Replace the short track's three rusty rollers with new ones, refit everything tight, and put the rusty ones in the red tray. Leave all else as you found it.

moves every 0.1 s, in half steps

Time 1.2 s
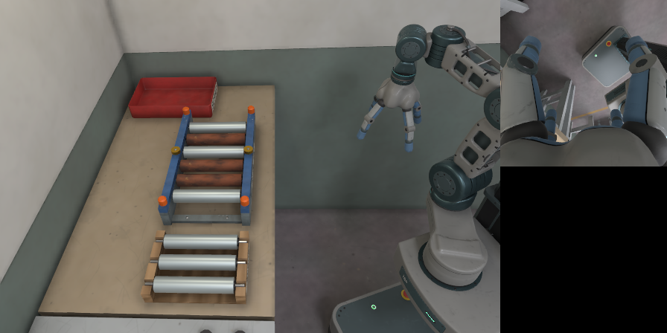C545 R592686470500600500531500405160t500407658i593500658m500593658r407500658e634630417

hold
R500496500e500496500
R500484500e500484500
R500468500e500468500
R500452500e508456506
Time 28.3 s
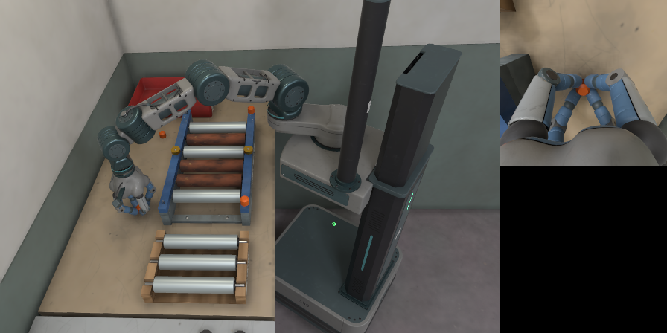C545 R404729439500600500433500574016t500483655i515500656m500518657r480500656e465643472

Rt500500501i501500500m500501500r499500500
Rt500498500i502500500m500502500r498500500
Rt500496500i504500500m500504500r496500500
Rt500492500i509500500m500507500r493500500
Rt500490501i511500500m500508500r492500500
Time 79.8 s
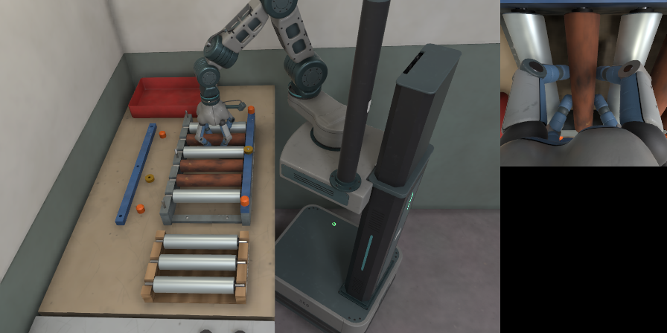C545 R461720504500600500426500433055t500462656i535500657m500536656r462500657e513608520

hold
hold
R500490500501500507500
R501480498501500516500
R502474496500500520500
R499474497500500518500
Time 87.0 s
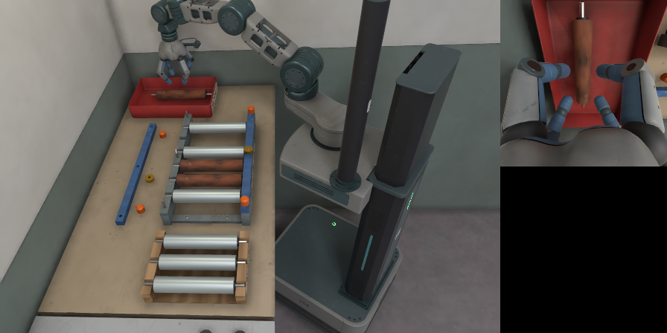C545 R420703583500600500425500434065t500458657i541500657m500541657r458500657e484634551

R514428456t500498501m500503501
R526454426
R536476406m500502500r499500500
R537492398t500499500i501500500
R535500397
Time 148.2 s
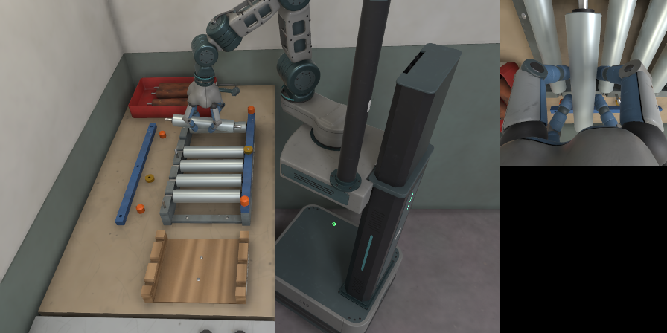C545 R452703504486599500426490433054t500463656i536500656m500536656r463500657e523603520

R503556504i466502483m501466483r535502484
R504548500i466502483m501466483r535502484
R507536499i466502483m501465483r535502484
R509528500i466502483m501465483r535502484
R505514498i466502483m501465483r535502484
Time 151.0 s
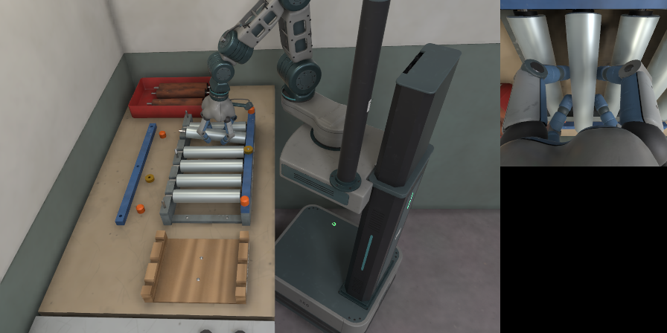C545 R461715504484599501427489433054t500463656i536500656m500536656r463500657e523603520

Ri465503483m502465482r534503484
Ri465503483m502465482r534503484
Ri465503483m502465482r534503484
R500498500500500496500i465503483m502465482r534503484
R498504499498500490500i465503483m502465482r534503484
R497512501500500487500i465503483m502465482r534504484
R497514501500500487500i465503483m502465482r534504484
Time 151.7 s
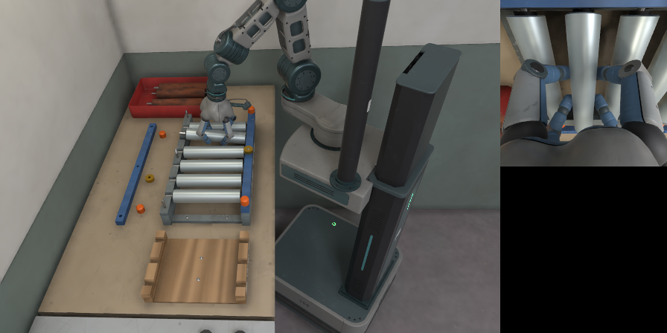C545 R461716504490599501426493433054t500463656i536500656m500536656r463500657e519604519

R498514499500500487500i465503483m502465482r534504484
R497514501500500487500i465504483m502465482r534504484
R497512501499500488500i465504482m502464482r534504484
Ri465504482m502464482r534504484
Ri465504482m502464482r534504484
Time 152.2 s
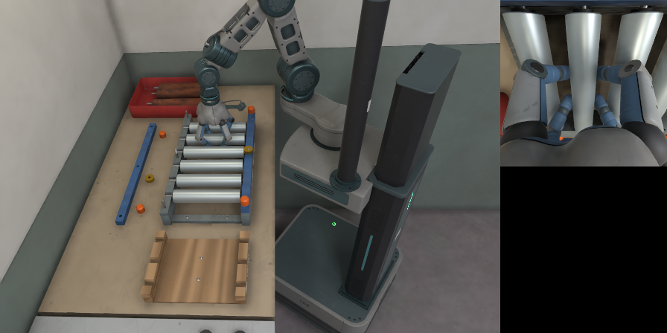C545 R461720504500600500426500433054t500463656i536500656m500536656r463500657e512606517

Ri465504482m502464482r534504484
Rt500520492i465504482m502464482r534504484
R500502500t500518493i468503485m502467484r531503486
Rt500508498i485502495m501485495r515502496
Rt500499500i501500500m500501500r499500500
Rt500498500i503500500m500503500r497500500
Rt500496500i504500500m500504500r496500500
hold
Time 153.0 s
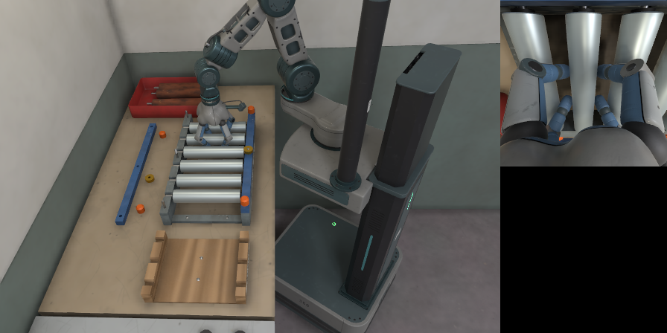C545 R461720504500600500426500433062t500459656i540500657m500540657r459500657e512606517

hold
Rt500501500
R500490500t500499500i502500500m500502500r499500500
R500460500t500498501i503500501m500503501r498500501
R500430500r498500500
R500412500
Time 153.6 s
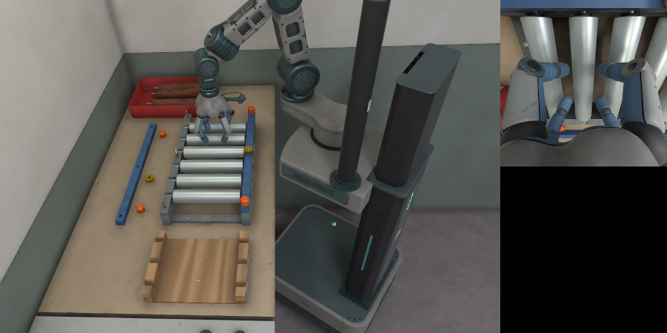C545 R461710504499600500426500433068t500456657i543500657m500543657r456500657e517604518

R490410498501506498500i501500500m500501500r499500500
R464418492501524498500i501500500m500501500
R437436488500542500500t500505500i495500500m500495500r504500500
R413466483500558500500i495500500r505500500
R398488481500568500500t500505500i495500500m500495500
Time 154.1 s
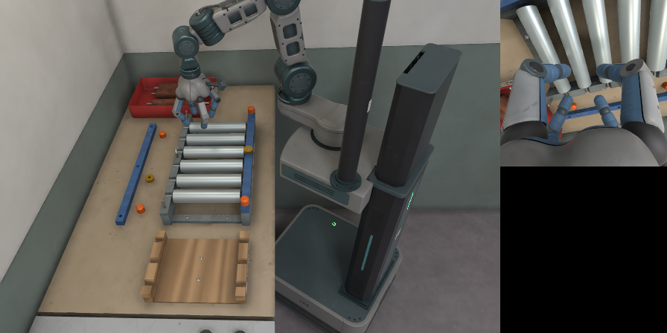C545 R447694501500600500408500462061t500460657i540500657m500540657r459500657e515604516

R390500479500574500500t500505500i495500500m500495500r505500500
R390502479500574500500t500505500i495500500m500495500r505500500
R392502480500574500500
R393502478501574503500t500504499i493500498m500493498r507500498
R391502477501574503500t500501500i499500500m500499500r501500500
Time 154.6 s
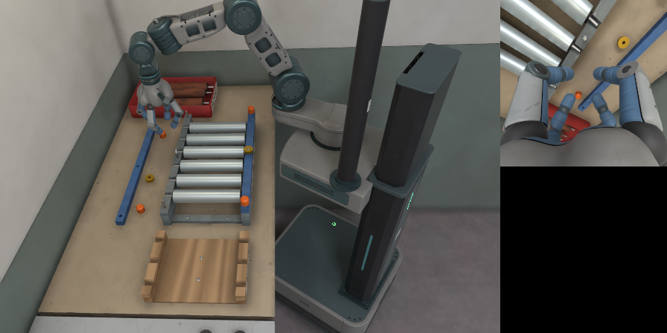C545 R418694496501600500404501528047t500467657i533500657m500533657r466500657e490611507

R393504478501572503500t500499500
R397512480501570503500
R408524483501562503500
R435544487499544502500
R461562493499526502500
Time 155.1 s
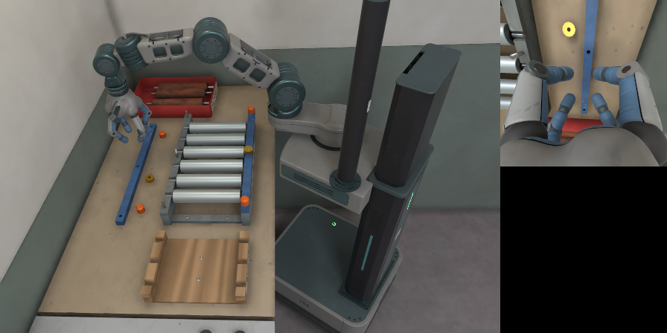C545 R396701492501600500431501572050t500465657i534500657m500534657r465500657e468627498

R483572499501512503500
R496572500
R500566500
R500550500
R500528500
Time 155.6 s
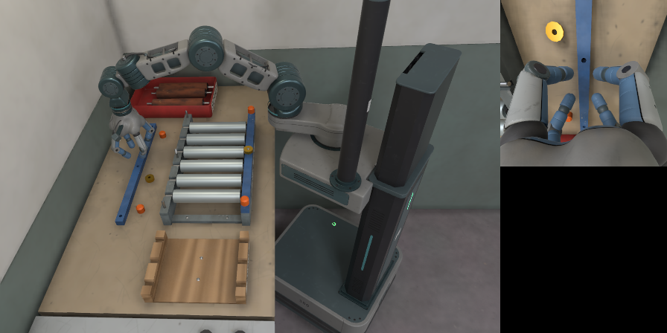C545 R395717492500600500433500574050t500465657i534500657m500534657r465500657e464632498

hold
hold
R500516500
R501532498
R503538499
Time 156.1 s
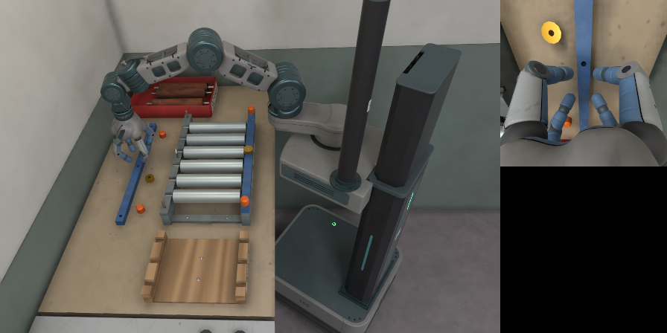C545 R395722491500600500433500574050t500465657i534500657m500534657r465500657e463633498

R500532500
R500528500
R500526500
R502516501
hold
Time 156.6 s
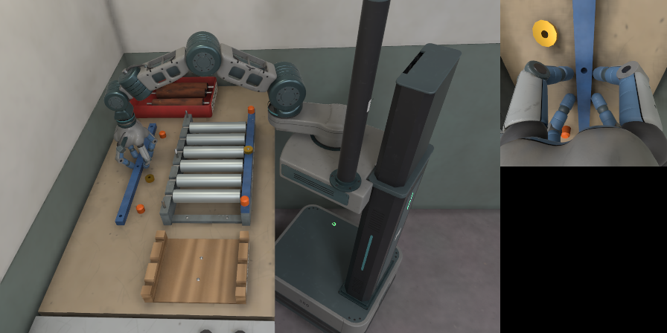C545 R395728491500600500433500574050t500465657i534500657m500534657r465500657e462636497

R500500500
Rt500504500i496500500m500495500r504500500
hold
Rt500504500i495500500m500495500r504500500
Rt500504500i495500500m500495500r504500500
Rt500504500i495500500m500500499r504500500
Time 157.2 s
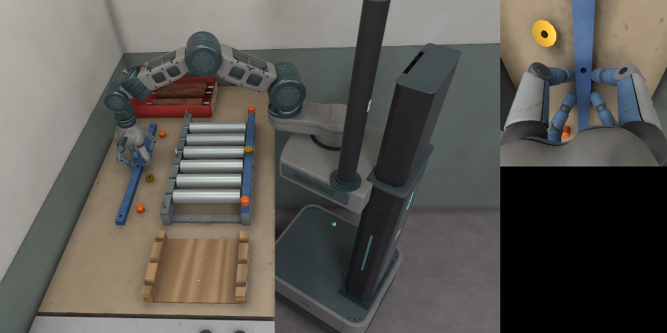C545 R395728491500600500433500574039t500470657i529500657m500529658r470500657e461636497

Rt500504500i495500500m500501500r504500500
Rt500505498i492500497m500491497r508500497
Rt500515492i476500487m500474488r524500488
Rt500525486i462500476m500461477r537500477
Rt500526485i460500473m500460474r539500474
Rt500525486r538500475
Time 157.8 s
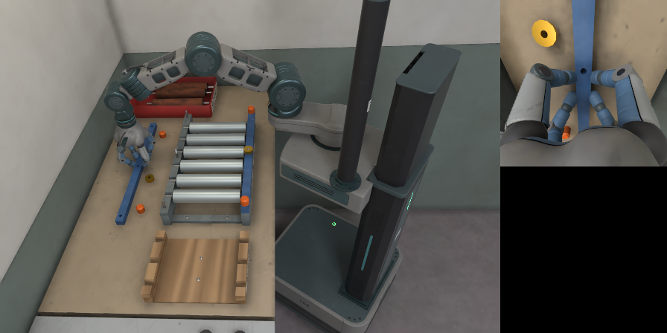C545 R395728491500600500433500574032t500474655i525500656m500525656r474500656e461636497

hold
Rt500524487
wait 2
R500472500
R500446500
R500426500
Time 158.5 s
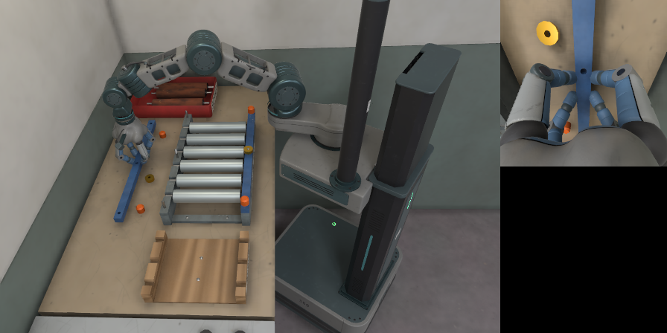C545 R395723491500600501433499574032t500474655i525500656m500525656r474500656e463634497

R502418501
R504414500
R513418500
R536434499
R558452499498500499500e553450519
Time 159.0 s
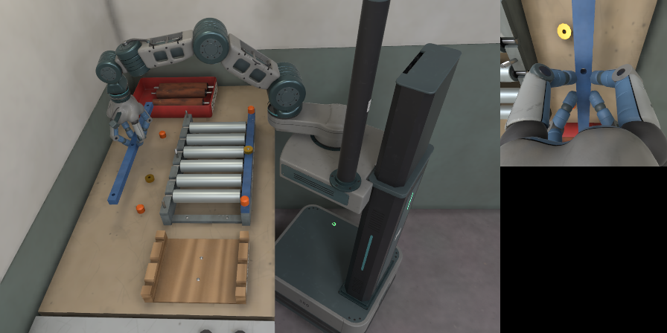C545 R398703491500600501433499574032t500474655i525500656m500525656r474500656e469625498

R574472497
R580488498
R584498495
R584500495
R580498498
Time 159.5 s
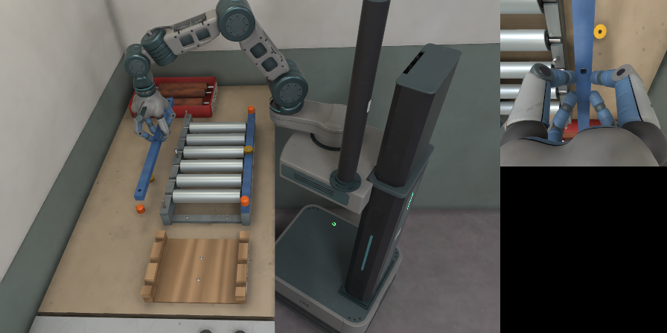C545 R419699490499600500433499574032t500474655i525500656m500525656r474500656e487612502

R572500498i461499473r537499476
R550510497
R527518499i461499473r537499476
R511514501i461499473r537499476
Ri461499473r537499476
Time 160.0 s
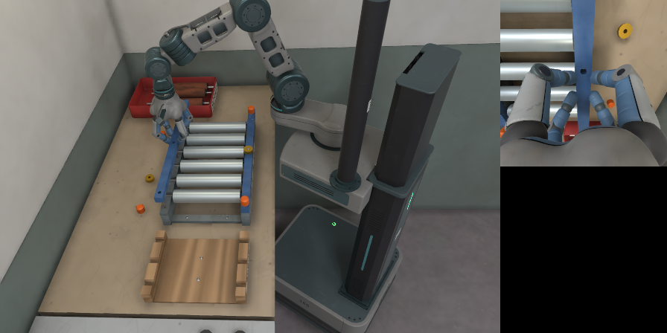C545 R430702490500600500433500574032t500474655i525500656m500525656r474500656e495608504

Ri461499473r537499476
R500498500i461498473m501461474r537498476
Ri461498473m501461474r537498476
R501500498i461498473m501461474r537498476
R501504498i461498473m501461474r537498476
R499510497i461498473m501461474r537498476
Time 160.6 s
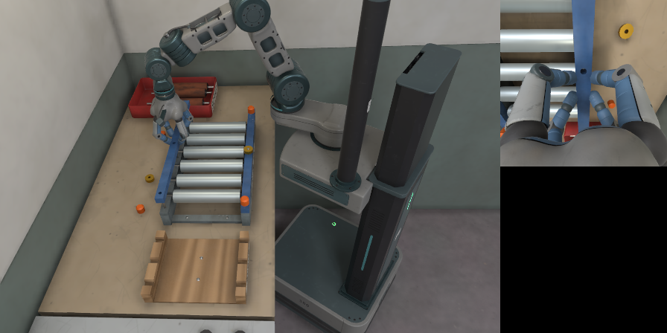C545 R430703490500600500433500574032t500474655i525500656m500525656r474500656e495609503

R498510499i461498473m501461474r537498476
R500510500i461498473m501461474r537498476
R502510501i461498473m501461474r537498476
R502510501t500523488i461498473m501461474r537498476
R500510500i461498473m501461474r537498476
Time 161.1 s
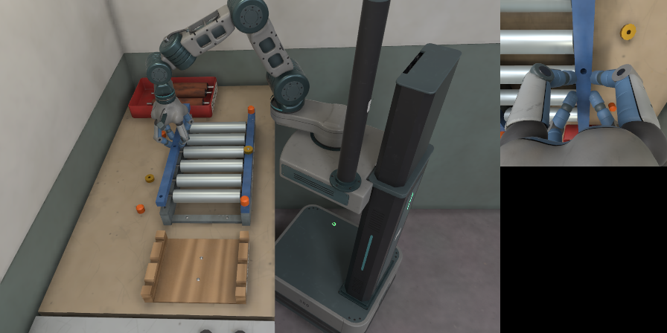C545 R430706489500600500433500574032t500474655i525500656m500525656r474500656e494609503

R500510500i461498473m501461474r537498476
R500510500i461498473m501461474r537498476
R502510501i461498473m501461474r537498476
R502510501i461498473m501461474r537498476
R500510500i461498473m501461474r537498476
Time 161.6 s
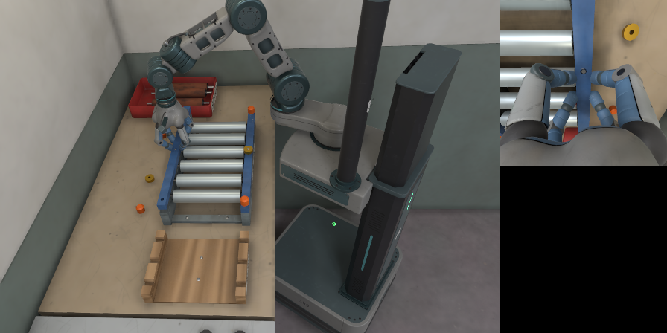C545 R430709489500600500433500574032t500474655i525500656m500525656r474500656e492610503

R500510500i461498473m501461474r537497476
R500510500i461497473m501461474r537497476
R500508500i461497473m501461474r537497476
R500508500i461497473m501461474r537497476
R500510500i461497473m501461474r537497476
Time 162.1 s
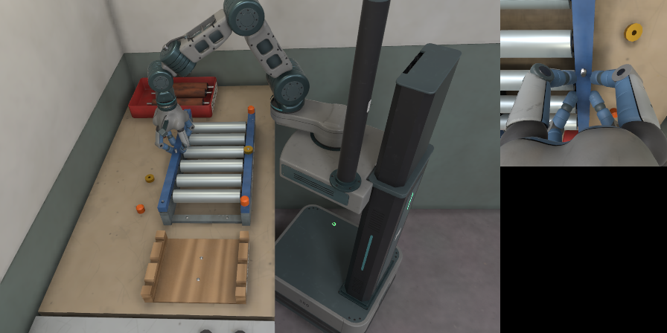C545 R430712489500600500433500574032t500474655i525500656m500525656r474500656e491611503

R502508501i461497473m501461474r537497476
Ri461497473m501461474r537497476
R500498500i461497473m501461474r537497476
Ri461497473m501461474r537497476
Ri460497473m501461474r537497477
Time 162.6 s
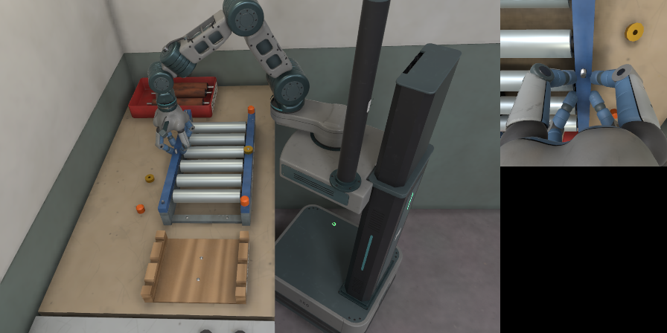C545 R430713490500600500433500574032t500474655i525500656m500525656r474500656e491611503

Ri460497473m501461474r537497477
Ri460497472m501461474r537497476
Ri460497472m501461474r537497476
R501500498t500517492i470498482m501471483r528498485
Rt500505498i491499496m500491496r508499497
Rt500499500i501500500m500501500r499500500
Rt500497500i503500500m500503500r497500500
R502500501t500496500i504500500m500504500r496500500
